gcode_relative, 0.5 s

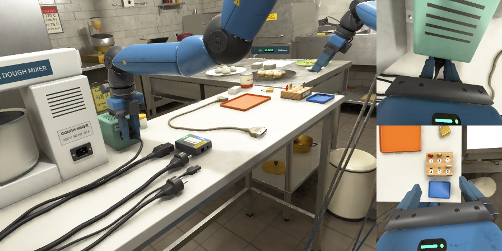R 407 -325 135, 50 13 -86, 27 -96 1, 94. L 563 420 51, 8 1 -100, 13 -99 0, 26. Base. Camera -145 656 343, 79 -49 -37, -56 -82 -11

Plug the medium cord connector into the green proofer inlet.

T2 G91 G1 X13.7 Y2.1 Z0.5 A0.0 B0.0 C0.0 S0.0
M100 (base) -0.7 -0.3 0.1
